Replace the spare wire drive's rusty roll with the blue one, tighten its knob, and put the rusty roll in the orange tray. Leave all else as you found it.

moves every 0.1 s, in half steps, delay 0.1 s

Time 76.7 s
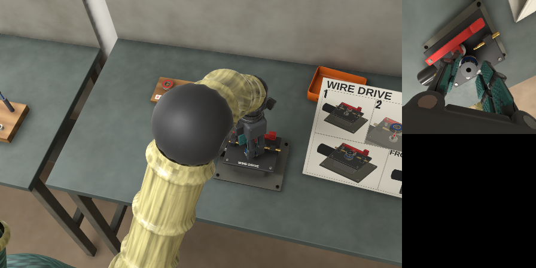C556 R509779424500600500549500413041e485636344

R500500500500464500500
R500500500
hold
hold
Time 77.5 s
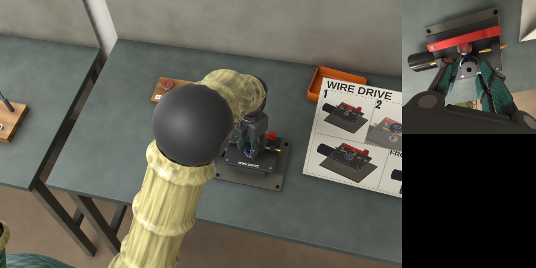C556 R509779424500600500569500428031e485636344

R499500498
R499500498500508500500e490498507
R499500498500544500500e458492523
R499500498500580500500
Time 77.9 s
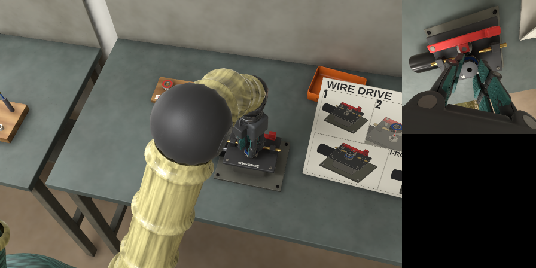C556 R509779424500600500564500423028e485636345

R499500498500598500500e416490547
R499500498500602500500
R498500496499602498500
R498500496499602498500e405506556
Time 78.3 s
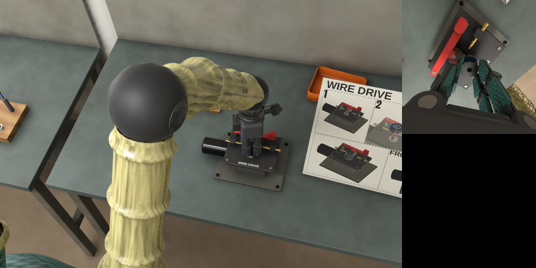C556 R509779424499600501497500400028e469634353

R498500496499602498500
R498502495497602499500
R498502495497604499500e408522564
R498502495497604499500
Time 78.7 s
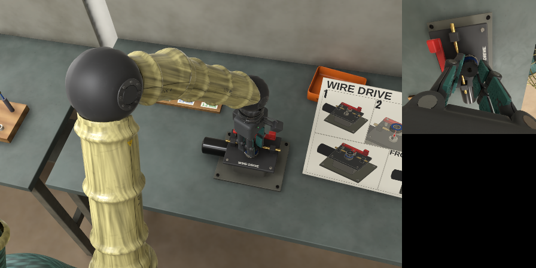C556 R510779424499600501428500431028e451636364

R498502495496602500500e409536565
R498502495496602500500
R497502493497602499500
R495502494498602501500e422550561
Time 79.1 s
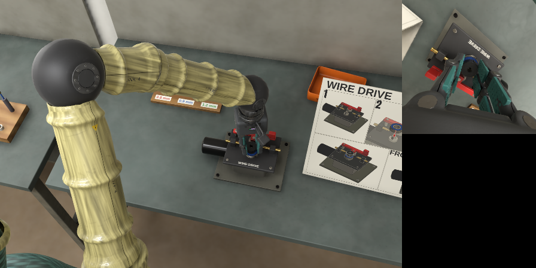C556 R510779424500600501400500501028e433642377

R495502494498602501500e422556566
R495502494496602500500e429560561
R495502494496602502500e438560557
R495502494498602501500e441562553
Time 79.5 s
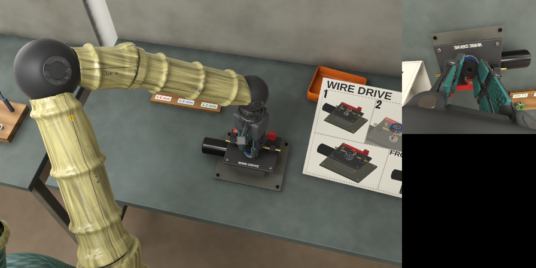C556 R510779424500600501429499570028e418653389

R496502495497604499500e446564551
R496502495497604499500
R498502495498602501500e456564544
R498502495498602501500
